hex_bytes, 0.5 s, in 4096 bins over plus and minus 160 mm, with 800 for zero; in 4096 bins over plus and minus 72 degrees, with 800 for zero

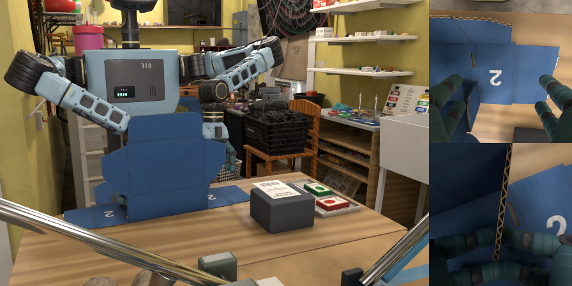R -211 413 896, 1 91 -40, -100 0 -3, 0, tips 19 -7 106, 19 5 106, -19 5 101, -19 -4 101. L -7 326 1019, -2 99 -14, 93 7 37, 89, tips 19 53 132, 19 -52 131, -19 -52 131, -19 53 131. Base. Camera 1290, 0 24 97, 100 1 0

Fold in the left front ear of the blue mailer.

7FE7FD7FD800800800FFF800800800800800800800800800800800800AC6A569318188167FC37080081F7F98007BB7F88007BB7F880083A7F7800800800
